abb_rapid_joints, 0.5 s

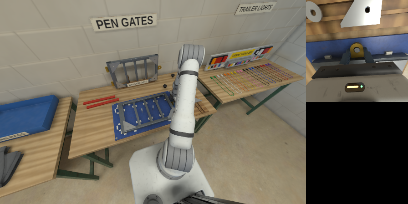R joints 29 48 107 0 25 61, 512 -246 16, 0 0 -100, -100 0 0, 40. Torso joints 599. Base. Camera -4 126 776, 60 -20 -78, -31 -95 0
MoveAbsJ [28.6,48.2,106.9,0.0,24.8,61.3], vmax, fine, tool0;
g_MoveTo 39.6;
Set_torso [598.6];
Set_base [0.0,0.0,0.0];

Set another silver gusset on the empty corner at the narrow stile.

MoveAbsJ [28.6,47.7,107.2,0.0,25.0,61.4], vmax, fine, tool0;
g_MoveTo 49.6;
Set_base [-0.2,0.0,0.0];
